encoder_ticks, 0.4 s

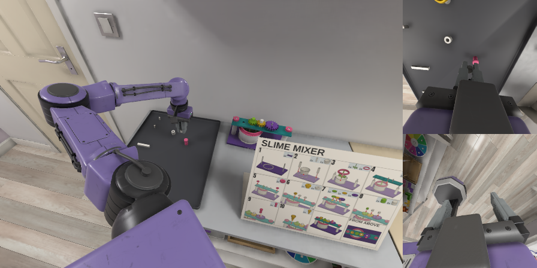R joints 170 -19 -34 129 44 -65 -31, 347 -376 240, 0 0 -100, 0 -100 0, 94. L joints 62 112 102 106 -58 -88 59, 316 591 91, 0 1 -100, 64 -77 -1, 14. Torso joints 691. Base. Head 58 46. Camera 92 68 648, 37 59 -72, 85 -53 0
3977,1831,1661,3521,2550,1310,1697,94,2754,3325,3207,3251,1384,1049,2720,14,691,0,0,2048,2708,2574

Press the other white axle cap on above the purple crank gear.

3977,1832,1661,3521,2550,1310,1697,94,2772,3130,3328,3192,1411,868,2892,0,691,0,0,2048,2707,2575
